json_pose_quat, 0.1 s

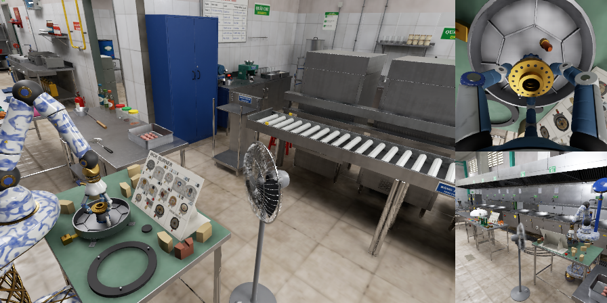R 284 -203 102, 0 0 -100, 92 -39 0, 68, tips 0 -42 146, 37 21 146, -36 20 146. Base. Camera -374 -1114 880, 83 35 -44, 40 -92 3
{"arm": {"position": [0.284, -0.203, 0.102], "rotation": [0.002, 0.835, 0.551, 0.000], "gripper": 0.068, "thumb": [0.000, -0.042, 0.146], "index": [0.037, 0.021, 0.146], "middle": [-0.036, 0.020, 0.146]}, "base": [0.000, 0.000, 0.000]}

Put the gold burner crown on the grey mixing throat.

{"arm": {"position": [0.285, -0.206, 0.098], "rotation": [0.006, 0.835, 0.551, -0.002], "gripper": 0.053, "thumb": [0.000, -0.021, 0.141], "index": [0.013, 0.005, 0.138], "middle": [-0.012, 0.005, 0.138]}}
